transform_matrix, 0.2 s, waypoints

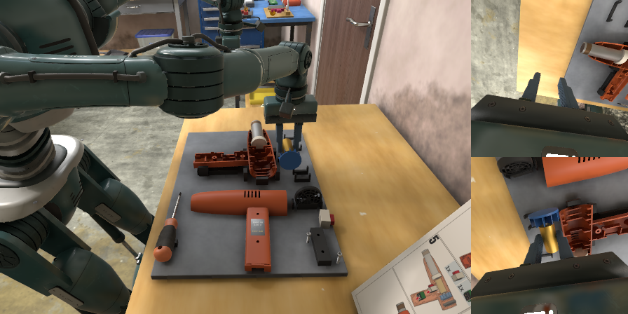R 532 42 90, 1 -2 -100, -100 1 -1, 28. L 405 334 163, 0 0 -100, -1 -100 0, 36. Base. Camera 419 -579 497, -2 82 -57, 100 -1 -4
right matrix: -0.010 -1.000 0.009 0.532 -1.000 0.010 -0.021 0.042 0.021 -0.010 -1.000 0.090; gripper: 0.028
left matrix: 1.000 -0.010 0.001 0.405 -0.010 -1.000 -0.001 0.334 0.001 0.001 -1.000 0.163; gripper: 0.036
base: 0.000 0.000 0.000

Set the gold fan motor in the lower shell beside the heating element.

right matrix: -0.003 -1.000 0.009 0.497 -0.999 0.002 -0.043 0.069 0.043 -0.009 -0.999 0.097; gripper: 0.022
